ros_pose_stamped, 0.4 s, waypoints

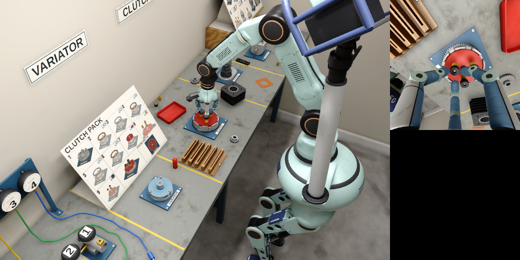R 440 -19 104, 0 0 -100, 45 -89 0, 26, tips 0 -21 146, 18 11 146, -18 11 147. Base. Camera -38 999 1111, 33 -63 -71, -88 -47 0
pose: {position: {x: 0.4396, y: -0.0186, z: 0.1035}, orientation: {x: -0.973, y: -0.233, z: -0.002, w: 0.001}}
gripper: {position: 0.0263}
thumb: {thumb_x: 0.0000, thumb_y: -0.0209, thumb_z: 0.1462}
index: {index_x: 0.0184, index_y: 0.0108, index_z: 0.1462}
middle: {middle_x: -0.0183, middle_y: 0.0107, middle_z: 0.1468}
base: {forward: 0.0000, left: 0.0000, turn_left: 0.000}

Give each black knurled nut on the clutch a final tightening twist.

pose: {position: {x: 0.4388, y: -0.0176, z: 0.0808}, orientation: {x: -0.967, y: -0.255, z: -0.001, w: 0.000}}
gripper: {position: 0.0259}
thumb: {thumb_x: 0.0000, thumb_y: -0.0206, thumb_z: 0.1461}
index: {index_x: 0.0186, index_y: 0.0108, index_z: 0.1462}
middle: {middle_x: -0.0179, middle_y: 0.0103, middle_z: 0.1468}
base: {forward: 0.0000, left: -0.0002, turn_left: 0.000}
